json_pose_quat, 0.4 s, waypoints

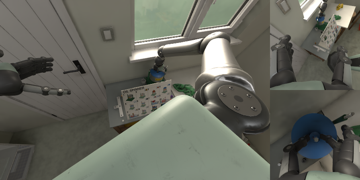R 552 -601 178, 25 -39 -89, -74 -66 8, 24, tips 0 -22 144, 23 78 145, 0 20 146, -23 78 145. L 457 86 586, 23 -78 -59, -97 -15 -18, 126, tips 0 76 145, 23 -74 147, 0 -74 147, -23 -74 147. Base. Camera 114 -39 838, 46 -30 -84, -54 -84 0
{"right": {"position": [0.552, -0.601, 0.178], "rotation": [0.132, 0.890, -0.388, 0.199], "gripper": 0.024, "thumb": [0.000, -0.022, 0.144], "index": [0.023, 0.078, 0.145], "middle": [0.000, 0.020, 0.146], "ring": [-0.023, 0.078, 0.145]}, "left": {"position": [0.457, 0.086, 0.586], "rotation": [0.232, 0.649, -0.610, 0.392], "gripper": 0.126, "thumb": [0.000, 0.076, 0.145], "index": [0.023, -0.074, 0.147], "middle": [0.000, -0.074, 0.147], "ring": [-0.023, -0.074, 0.147]}, "base": [0.000, 0.000, 0.000]}

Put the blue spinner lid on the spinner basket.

{"right": {"position": [0.549, -0.604, 0.177], "rotation": [0.133, 0.890, -0.388, 0.198], "gripper": 0.009, "thumb": [0.000, -0.008, 0.139], "index": [0.023, 0.079, 0.145], "middle": [0.000, -0.002, 0.138]}}
